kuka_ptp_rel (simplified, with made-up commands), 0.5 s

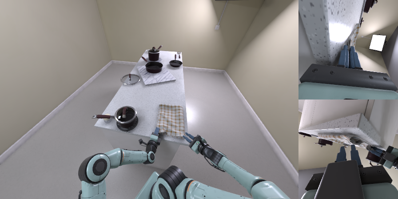R joints 12 -49 -88 143 52 30 10, 32 -479 952, 82 -32 -48, 12 91 -41, 18. L joints -36 73 29 110 -1 -57 -136, 223 -398 918, 38 -90 -21, 7 -20 98, 7. Torso joints 332. Camera 9 -61 1623, 48 -54 -69, -75 -67 0

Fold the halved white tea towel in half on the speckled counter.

R: PTP_REL {A1 5.51, A2 8.06, A3 5.43, A4 -2.13, A5 -1.36, A6 5.85, A7 9.54}
L: PTP_REL {A1 -0.02, A2 -0.03, A3 0.00, A4 0.04, A5 0.03, A6 -0.05, A7 -0.02}
L: GRIP(0.0)
